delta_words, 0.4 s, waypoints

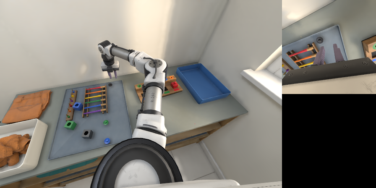R -204 540 598, 0 100 1, 99 0 10, 28. Base. Camera 1463, 0 78 63, 100 0 0

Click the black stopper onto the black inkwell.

R left 40 down 27 away 2 cw 1
